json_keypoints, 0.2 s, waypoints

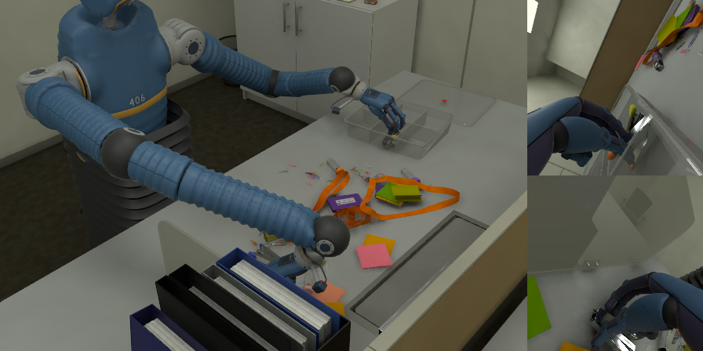R 923 -195 22, 3 -4 -100, -86 -51 0, 41, tips 14 13 145, 24 69 143, 7 69 142, -9 31 70. L 663 614 44, 43 31 -85, -89 2 -45, 16, tips 15 -27 145, 24 -57 142, 6 -58 143, -10 -36 58. Camera 1583 -857 1032, -60 57 -56, 71 70 -5
{"right": {"points": [919.7, -190.4, 142.2, 948.8, -179.2, 22.4, 896.7, -210.1, 22.2], "thumb": [14.3, 13.4, 144.7], "index": [23.8, 69.4, 142.5], "middle": [6.6, 68.7, 141.7], "ring": [-8.6, 31.4, 70.3]}, "left": {"points": [611.4, 575.8, 145.9, 647.2, 614.1, 36.5, 679.1, 613.2, 52.4], "thumb": [15.0, -26.8, 144.5], "index": [23.5, -56.6, 142.0], "middle": [6.3, -58.4, 142.7], "ring": [-9.6, -35.8, 57.5]}}

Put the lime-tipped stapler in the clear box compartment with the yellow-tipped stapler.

{"right": {"points": [919.9, -191.1, 140.0, 949.0, -179.9, 20.2, 897.2, -210.6, 19.9], "thumb": [14.4, 13.2, 143.9], "index": [23.8, 68.9, 142.3], "ring": [-8.6, 31.6, 69.7]}, "left": {"points": [615.4, 575.8, 144.9, 657.4, 614.1, 38.7, 676.3, 613.7, 48.1], "thumb": [16.1, -44.1, 143.5], "index": [22.1, -48.1, 138.7], "middle": [5.7, -48.0, 137.9], "ring": [-9.1, -35.1, 58.0]}}
